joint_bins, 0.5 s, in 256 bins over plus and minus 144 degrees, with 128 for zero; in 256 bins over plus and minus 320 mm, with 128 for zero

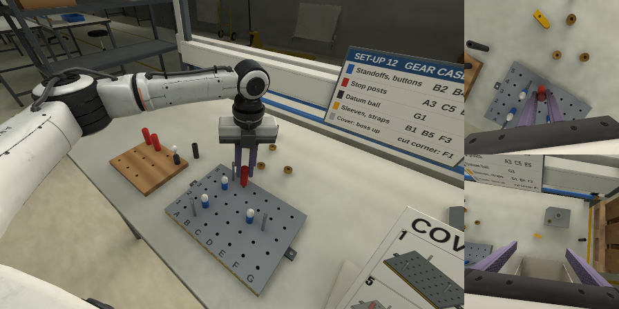R joints 124 64 -91 110 -81 105 -117, 438 -334 309, 28 -9 -95, -31 -95 0, 128. L joints 88 29 -87 84 88 -92 77, 519 140 88, 0 0 -100, 37 -93 0, 22. Torso joints 375. Base. Camera 148 31 500, 69 27 -67, 37 -93 0

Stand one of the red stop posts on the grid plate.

128 128 128 128 128 128 128 255 127 128 128 128 127 129 128 0 128 128 128 128
